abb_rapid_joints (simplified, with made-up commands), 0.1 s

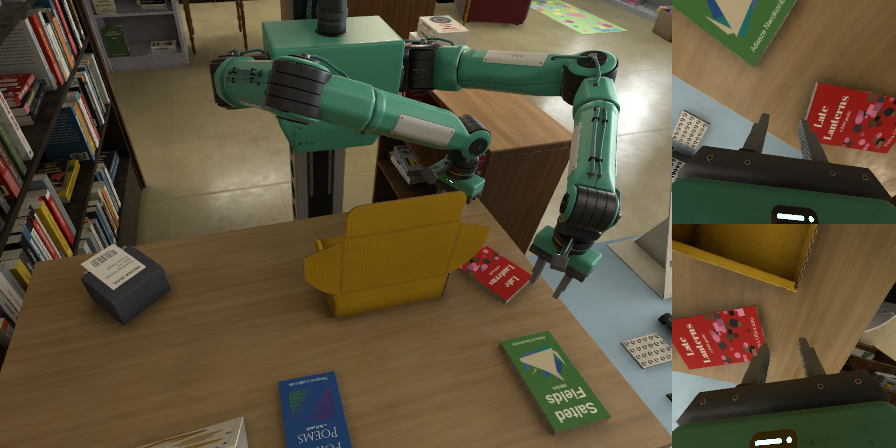R joints 112 -11 -109 89 -67 68 -26, 443 196 88, 0 0 -100, -89 -46 0, 41. L joints 106 43 -117 83 104 -76 -27, 674 317 64, 0 0 -100, -89 -46 0, 42. Torso joints 509. Base. Camera 1120 -268 750, -71 20 -67, 25 97 3
T_ROB_R: MoveAbsJ [111.7,-11.3,-109.2,88.9,-66.7,68.4,-25.5], v10, fine, tool0;
T_ROB_R: g_MoveTo 41.1;
T_ROB_L: MoveAbsJ [105.7,42.8,-117.3,82.8,103.8,-75.6,-26.9], v10, fine, tool0;
T_ROB_L: g_MoveTo 41.8;
Set_torso [508.7];
Set_base [0.0,0.0,0.0];

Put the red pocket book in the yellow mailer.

T_ROB_R: MoveAbsJ [108.3,-12.8,-112.2,88.3,-69.5,65.4,-24.0], v300, fine, tool0;
T_ROB_L: MoveAbsJ [103.7,42.6,-117.3,82.9,102.4,-73.8,-26.7], v150, fine, tool0;
Set_base [-0.2,-0.1,0.0];
